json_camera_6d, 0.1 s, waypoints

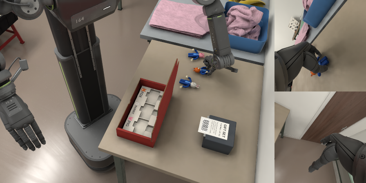R -276 99 678, 0 62 79, 63 61 -48, 81, tips 13 -10 103, 18 89 104, 3 90 105, -11 90 102, -24 88 86. L 363 -108 1307, -22 57 79, -17 78 -60, 22, tips 13 -15 104, 13 -63 105, 6 -36 62, -8 -34 55, -18 -33 50. Base. Camera 1760, 0 -62 -79
{"right": {"position": [-0.276, 0.099, 0.678], "rotation": [0.773, -0.499, 0.390, 0.634, 0.608, -0.478], "gripper": 0.081, "thumb": [0.013, -0.010, 0.103], "index": [0.018, 0.089, 0.104], "middle": [0.003, 0.090, 0.105], "ring": [-0.011, 0.090, 0.102], "little": [-0.024, 0.088, 0.086]}, "left": {"position": [0.363, -0.108, 1.307], "rotation": [0.961, 0.268, 0.071, -0.173, 0.779, -0.603], "gripper": 0.022, "thumb": [0.013, -0.015, 0.104], "index": [0.013, -0.063, 0.105], "middle": [0.006, -0.036, 0.062], "ring": [-0.008, -0.034, 0.055], "little": [-0.018, -0.033, 0.050]}, "base": [0.000, 0.000, 0.000]}

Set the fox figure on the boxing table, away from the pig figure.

{"right": {"position": [-0.276, 0.099, 0.678], "rotation": [0.773, -0.499, 0.391, 0.634, 0.607, -0.479], "gripper": 0.081, "thumb": [0.013, -0.010, 0.103], "index": [0.018, 0.089, 0.104], "middle": [0.003, 0.090, 0.105], "ring": [-0.011, 0.090, 0.102], "little": [-0.024, 0.088, 0.086]}, "left": {"position": [0.360, -0.103, 1.312], "rotation": [0.961, 0.267, 0.076, -0.167, 0.772, -0.613], "gripper": 0.022, "thumb": [0.013, -0.015, 0.104], "index": [0.012, -0.063, 0.105], "middle": [0.006, -0.036, 0.062], "ring": [-0.008, -0.034, 0.055], "little": [-0.018, -0.033, 0.050]}, "base": [0.000, 0.000, -0.001]}
